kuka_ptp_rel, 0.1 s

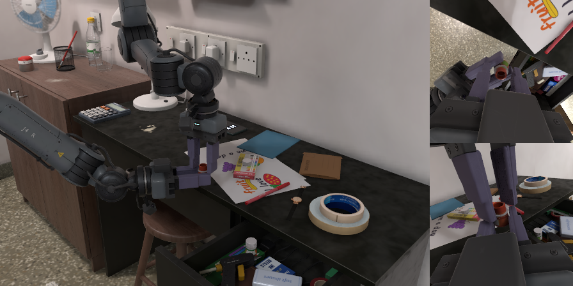R joints 7 -3 -65 43 17 39 16, 370 171 188, 61 79 0, 79 -61 0, 27. L joints -5 6 -26 99 48 -94 78, 368 170 218, 0 0 -100, 99 17 0, 37. Torso joints 557. Base. Camera 953 -455 660, -60 68 -41, 75 66 0

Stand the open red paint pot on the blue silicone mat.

R: GRIP(0.2)
L: GRIP(14.0)
